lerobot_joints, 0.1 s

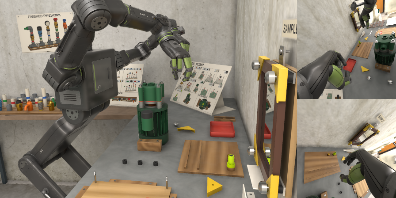R joints 135 17 -113 99 95 -89 107, 480 -74 311, 1 -1 -100, 83 -56 2, 37, tips 15 20 124, 24 71 125, 6 73 125, -10 40 66, -22 39 59. L joints 117 86 -82 114 119 -75 4, 371 297 338, 0 -26 -97, -82 55 -15, 8, tips 18 -30 106, 18 -64 108, 6 -44 74, -10 -40 66, -22 -39 60. Torso joints 325. Base. Camera 723 -1034 487, -36 90 -25, 93 36 -5
{"right_j1.pos": 135.3, "right_j2.pos": 16.9, "right_j3.pos": -112.9, "right_j4.pos": 99.1, "right_j5.pos": 95.1, "right_j6.pos": -89.2, "right_j7.pos": 106.9, "right_grip.pos": 39, "right_thumb_x.pos": 15.4, "right_thumb_y.pos": 19.9, "right_thumb_z.pos": 124.4, "right_index_x.pos": 23.8, "right_index_y.pos": 71.1, "right_index_z.pos": 125.5, "right_middle_x.pos": 6.1, "right_middle_y.pos": 73.2, "right_middle_z.pos": 125.2, "right_ring_x.pos": -9.8, "right_ring_y.pos": 40.0, "right_ring_z.pos": 65.9, "right_little_x.pos": -21.6, "right_little_y.pos": 39.1, "right_little_z.pos": 59.0, "left_j1.pos": 117.3, "left_j2.pos": 86.4, "left_j3.pos": -82.2, "left_j4.pos": 114.5, "left_j5.pos": 118.5, "left_j6.pos": -75.0, "left_j7.pos": 3.9, "left_grip.pos": 9, "left_thumb_x.pos": 17.8, "left_thumb_y.pos": -30.3, "left_thumb_z.pos": 106.3, "left_index_x.pos": 17.9, "left_index_y.pos": -63.9, "left_index_z.pos": 107.9, "left_middle_x.pos": 6.0, "left_middle_y.pos": -43.6, "left_middle_z.pos": 74.0, "left_ring_x.pos": -9.7, "left_ring_y.pos": -40.1, "left_ring_z.pos": 66.1, "left_little_x.pos": -21.5, "left_little_y.pos": -39.5, "left_little_z.pos": 60.0, "t1.pos": 325.4, "forward.pos": 0.0, "left.pos": 0.0, "turn_left.pos": 0.0}

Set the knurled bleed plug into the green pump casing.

{"right_j1.pos": 130.4, "right_j2.pos": 15.3, "right_j3.pos": -115.0, "right_j4.pos": 87.1, "right_j5.pos": 91.3, "right_j6.pos": -85.6, "right_j7.pos": 97.4, "right_grip.pos": 32, "right_thumb_x.pos": 15.4, "right_thumb_y.pos": 21.9, "right_thumb_z.pos": 124.4, "right_index_x.pos": 23.8, "right_index_y.pos": 68.2, "right_index_z.pos": 125.6, "right_middle_x.pos": 6.1, "right_middle_y.pos": 68.2, "right_middle_z.pos": 125.2, "right_ring_x.pos": -9.8, "right_ring_y.pos": 40.0, "right_ring_z.pos": 65.9, "right_little_x.pos": -21.4, "right_little_y.pos": 38.5, "right_little_z.pos": 58.3, "left_j1.pos": 117.4, "left_j2.pos": 86.3, "left_j3.pos": -82.2, "left_j4.pos": 114.4, "left_j5.pos": 118.6, "left_j6.pos": -75.0, "left_j7.pos": 3.9, "left_grip.pos": 9, "left_thumb_x.pos": 17.7, "left_thumb_y.pos": -30.3, "left_thumb_z.pos": 106.6, "left_index_x.pos": 17.9, "left_index_y.pos": -63.7, "left_index_z.pos": 107.8, "left_middle_x.pos": 5.9, "left_middle_y.pos": -43.7, "left_middle_z.pos": 73.5, "left_ring_x.pos": -9.8, "left_ring_y.pos": -40.2, "left_ring_z.pos": 65.8, "left_little_x.pos": -21.3, "left_little_y.pos": -39.4, "left_little_z.pos": 59.5, "t1.pos": 324.8, "forward.pos": 0.0, "left.pos": 0.0, "turn_left.pos": 0.0}
